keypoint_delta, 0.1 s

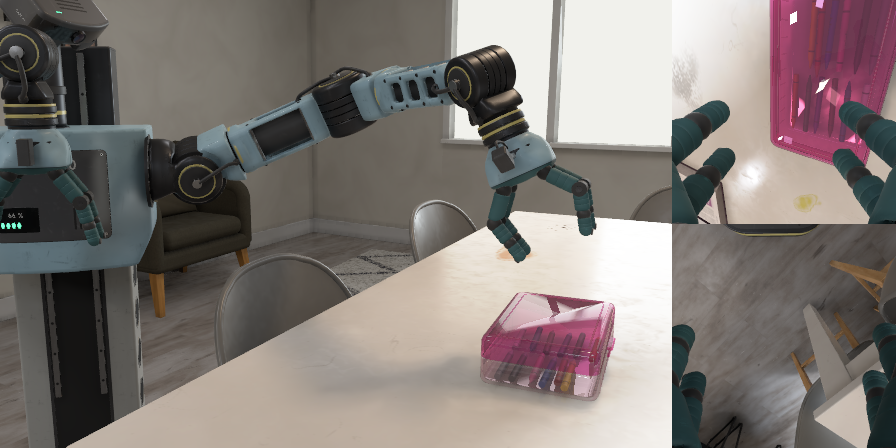R -372 174 844, 0 100 0, 98 0 19, 112, tips 19 -66 131, 19 66 131, -19 66 131, -19 -66 131. L 269 178 834, 40 89 -21, -81 45 38, 69, tips 19 43 130, 19 -43 129, -19 -43 129, -19 43 129. Camera 336, 0 19 98, 100 1 0

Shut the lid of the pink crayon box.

done
